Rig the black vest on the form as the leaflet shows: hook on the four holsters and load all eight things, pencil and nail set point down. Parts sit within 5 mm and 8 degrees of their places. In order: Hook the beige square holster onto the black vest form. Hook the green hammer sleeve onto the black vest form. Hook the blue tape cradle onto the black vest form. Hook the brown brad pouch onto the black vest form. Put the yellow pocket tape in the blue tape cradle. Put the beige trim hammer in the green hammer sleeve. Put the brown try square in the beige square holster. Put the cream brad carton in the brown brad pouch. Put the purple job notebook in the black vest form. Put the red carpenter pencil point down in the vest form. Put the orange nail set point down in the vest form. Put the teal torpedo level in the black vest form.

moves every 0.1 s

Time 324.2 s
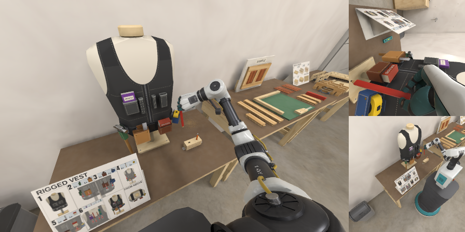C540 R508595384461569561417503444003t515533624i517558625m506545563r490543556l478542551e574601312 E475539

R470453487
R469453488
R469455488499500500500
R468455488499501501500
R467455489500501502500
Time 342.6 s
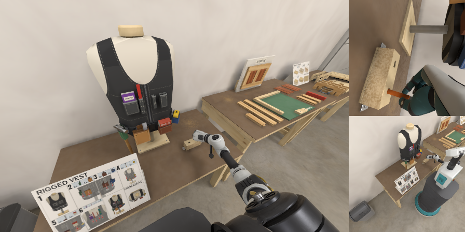C540 R545676400512564576401499516001t515533624i516555625m506543573r490540565l478539559e573622287 E475539

Rt501512496m500500497r500500497
Rm500500497r500500497l501501497
R499497499t501507498i501493498m500500497r500500497
R499496499t500504499i500496499m500500497r500500497l500500498
R499492499m500500497l500500498
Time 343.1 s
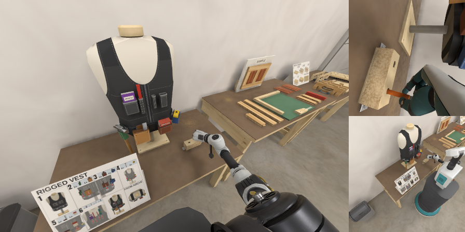C540 R545675400512564576401499516001t515534624i516556626m507543568r490540560l479540555e574622287 E475539

R499488499m500501498r500501498l500501499
R499483499
R499480499500500501500
R499474499
R499468499499499500500
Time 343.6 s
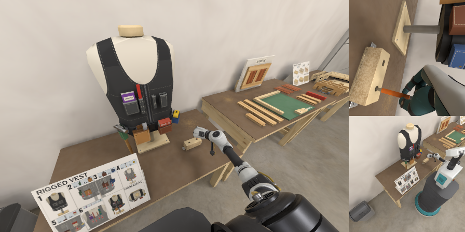C540 R545666400511564576401498516001t515533624i516555626m507544566r490541559l479541554e579620287 E475539

R496459499498496500500
R492451497497492500500
R487446496497489499500t501506499i501495498
R482446494497488499500i501494498r500501500
R478447492497488500500t501508498i501493498m500500499r500501499l500500499
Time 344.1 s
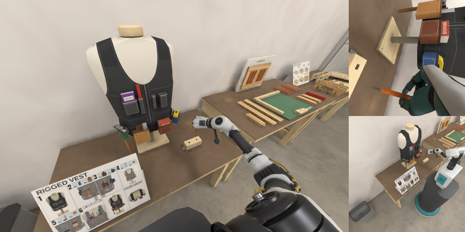C540 R538641398500568574400500500001t515534624i516555625m507544566r490541559l479541554e588609291 E475539

R476448491497489500500t501509497i501492497m500500498
R474449491497490500500t501510497i502491497m500500497r499501498l500501498
R473450490498491500500t501508497i502492497
R472451489498491500500t500504499i500496499m500500499
R472451488498492500500m500500501r500500501l501499501
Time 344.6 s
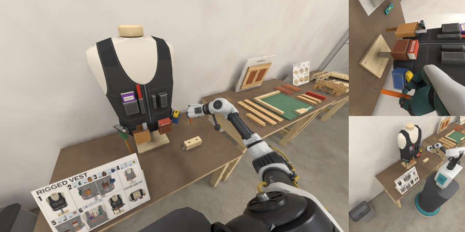C540 R524615393488571570401500483001t515534624i516556626m507544564r490542557l478542552e588602300 E475539

R471452487498492501500t501505499m500500502
R470452487499493501500i501495498m500500502
R470453487499493502500m500500502r500499501l500500501
R469452486499494502500
R470454486498494502500
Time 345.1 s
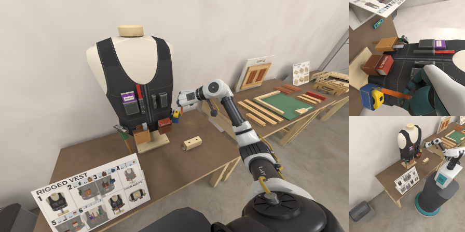C540 R509591386478572566404497472001t515534624i516555625m507544566r490541559l478541553e578599310 E475539

R469453486498495502500
R469454487498495503500
R468453487498495503500
R468454488498496503500
R467455490499497502500
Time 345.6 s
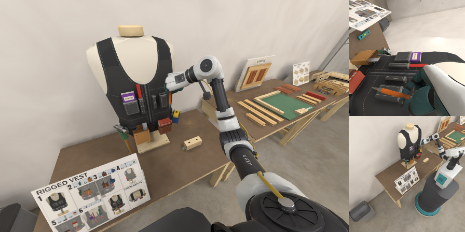C540 R493568380469573561407491464001t515534624i516555625m507544567r490541559l478541554e559593322 E475539

R465455492500497502500
R464457495502497501500
R468464499506497501500
R473473503510497500500
R481484505511498499500t501506498
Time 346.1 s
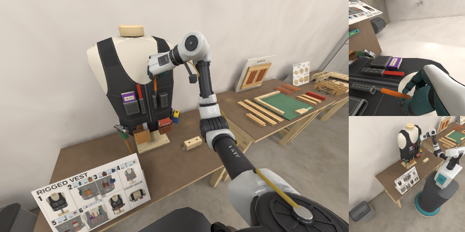C540 R477551380465567566409494458001t515534624i516555625m507544567r490541559l478541554e539583329 E475539

R488492505510499499500t501505499
R494497503507499500500
hold
R499499498501500500500
hold
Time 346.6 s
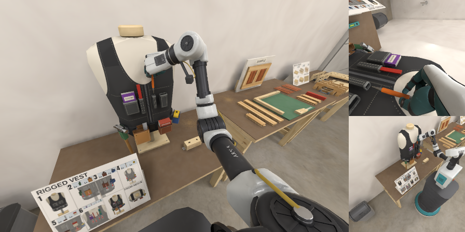C540 R474550382465562571410498457001t516534624i516556625m507544567r490541559l478541554e536583329 E475539

hold
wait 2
R500498497
hold
hold
R499499498
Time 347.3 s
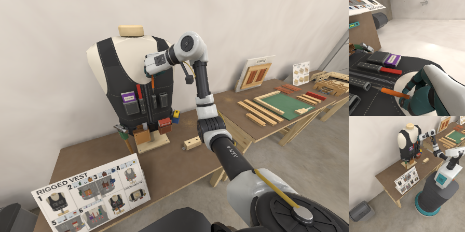C540 R475550381465562571410498457001t516534624i516556625m507544567r490541559l478541554e536583329 E475539

hold
R499498498
R498498498501501500500
R497499499503502500500
R496501499504502500500
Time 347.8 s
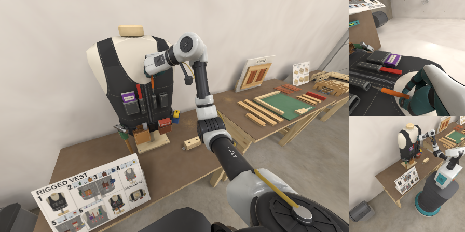C540 R474550381466560572409499458001t516534624i516556625m507544567r490541559l478541554e536584329 E475539

R497502499504501500500
R498503499
R499504499
R500504499
R500504498
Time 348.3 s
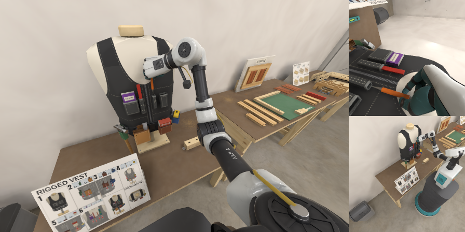C540 R473553382467558574409500459001t516534624i516556625m507544567r490541559l478541554e536587328 E475539

R499504498
R499503498
R499503498
R499503498
R499504498
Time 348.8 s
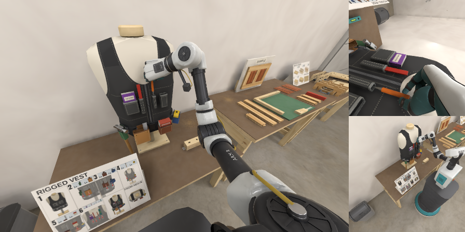C540 R473555382467558574409500459001t516534624i516556625m507544567r490541559l478541554e537589327 E475539

R500504498
R500504498
R499503499
R499503499
R499504498
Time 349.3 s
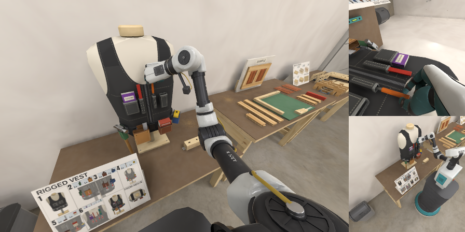C540 R473558382467558574409500459001t516534624i516556625m507544567r490541559l478541554e538591326 E475539

R499504498
R499504498
R500502498
hold
Rt500506498i501496499
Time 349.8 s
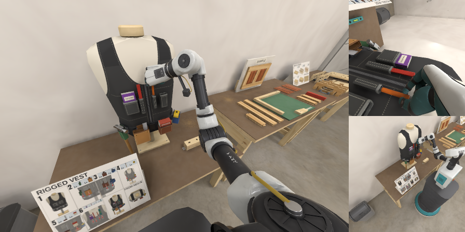C540 R473561382467558574409500459001t516534624i516556625m507544567r490541559l478541554e539593325 E475539

hold
hold
hold
R499499498
R499500498501500499500
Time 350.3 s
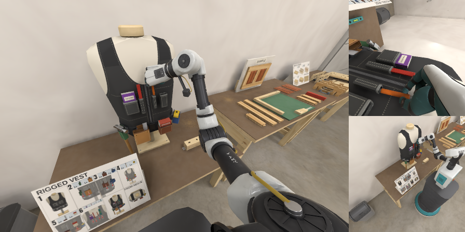C540 R473561382467558574409500459001t515535624i517556626m507544567r490541559l478541554e538593325 E475539

R499500498
R499500498
R499501498
R500502498
R500502498
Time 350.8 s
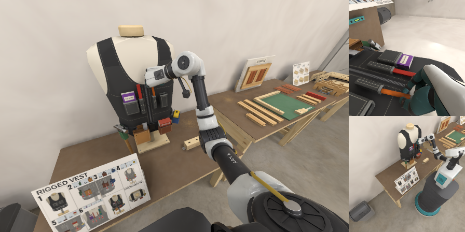C540 R473562382467557575409501459001t515535624i517557626m507544567r490541559l478541554e539594325 E475539

R500503499
R499498499t502505499i501493498
Rt502505499i501493498m500500499r500501499l501500499
Rt500502500i500495499m500500498
Rt500502499l500500499
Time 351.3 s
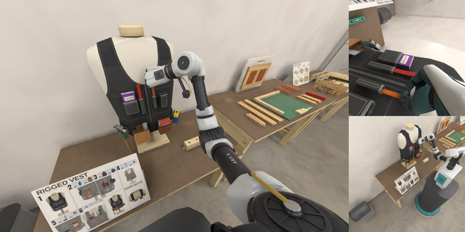C540 R473562382467558575409501459000t516538623i517551625m507544565r490542558l479541553e539594325 E475539

Rt500503499i501495498r500500499
Rt500504499i501495498
Rt500502500i500498499
R500496498t499500501i499502501m500499510r500498508l501498507
R499493498t499502501i499501501
Rt500503501i500500501
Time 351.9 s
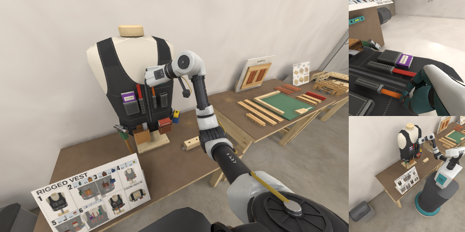C540 R473561382467558575409501459000t515538624i517552625m507543573r490540564l479539558e538593325 E475539

Rt500504500r500500502
Rt500503499i500496499
Rt500504498i501494498m500500497r500501498l500501498
Rt500506498i501493498r500500497l500500497
Rm500500497r500500497
Rm500500497r500500498l501500498
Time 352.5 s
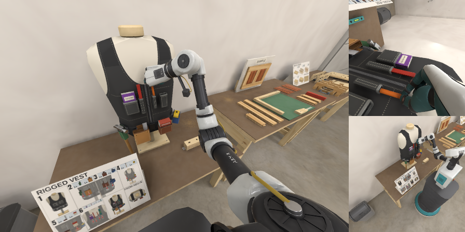C540 R473561382467558575409501459000t515539624i517551625m507543571r490540563l479539557e538593325 E475539

Rt500503499i500498499m500500499l500501500
Rt500496500i499508501m500500502r500500502l500500502
Rt500490500i498516501m500500504l500500502
Rt500490500i499512500r500500502l500500502
Ri499507499r500500502l500500502
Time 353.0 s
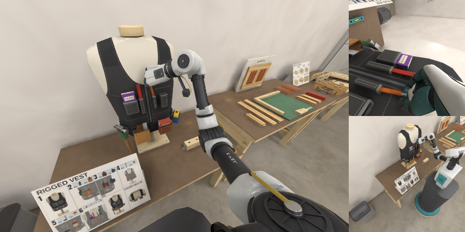C540 R473561382467558575409501459008t515530624i515563626m507544574r490540564l478539558e538593325 E475539

R500498498
hold
hold
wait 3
R501494493499500500500
R504490488
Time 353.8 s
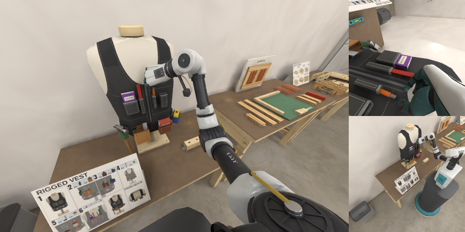C540 R474560380467558574409500459010t515529624i515565625m507544574r490540566l478539560e538593325 E475539

R505487485
R505488485
R503492490
hold
hold
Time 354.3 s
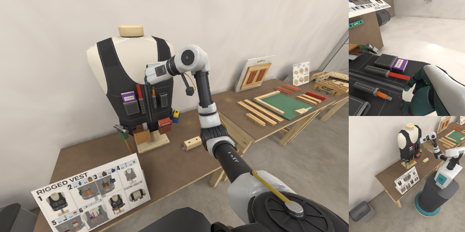C540 R476556376467558574409500459010t515529624i515565625m507544574r490540566l478539560e540591326 E475539

hold
hold
hold
Rt500495501i500506502m499500505
R499498498t499483502i502520503m498505523
Rt500470501i505530501m498527543
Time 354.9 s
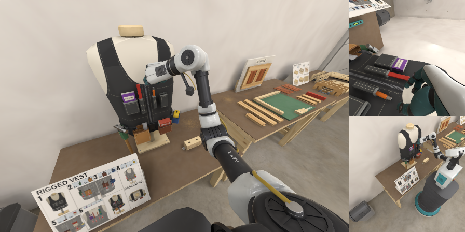C540 R476556376467558574409500459029t515518626i516579628m505545591r490540566l478539560e540591326 E475539

Rt500467498i505529498m501551543
Rt501476496i502521496m502556524
Ri504511497m501532505
Rm500515500
Rt500498500i503501500m500505500
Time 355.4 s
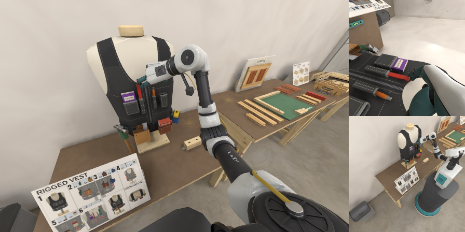C540 R476556376467558574409500459096t515488623i523605625m506604625r490540566l478539560e540591326 E475539

hold
hold
R501500489497500502500
R503502478495500503500
R505505467492499504500
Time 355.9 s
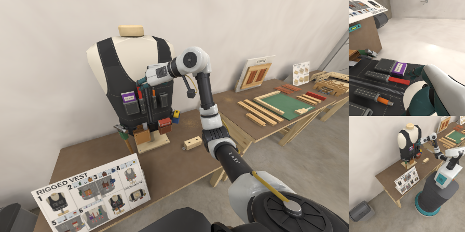C540 R477558371465561571409496459096t515488623i524606624m506606625r490540566l478539560e542593325 E475539

R506507461490499504500
R506507459489498504500
R505506461489498503500
R504506466491498502500
R503505473493499502500
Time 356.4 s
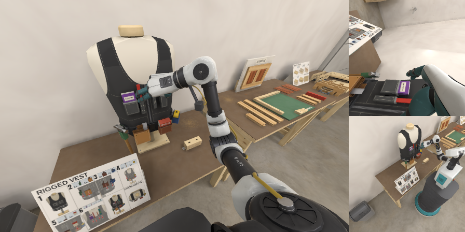C540 R480562352460570559411483459096t515488623i524606624m507606625r490540566l478539560e550598322 E475539

R502502484
R500499494498500500500
R499498498
hold
hold
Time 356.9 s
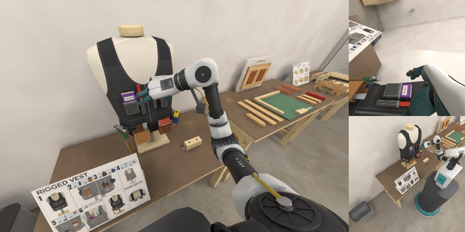C540 R480563349459572557411482459096t515488623i524606624m507606625r490540566l478539560e551599321 E475539

B500501503
B500503512
B500506524
B501510536
B501513547
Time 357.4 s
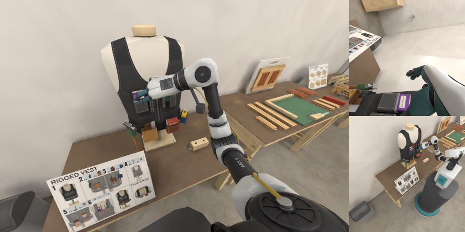C540 R480563349459571557411482459096t515488623i524606624m507606625r490540566l478539560e552599320 E475539

B500515557
B500518565
B501519570
B500520575
B500520577
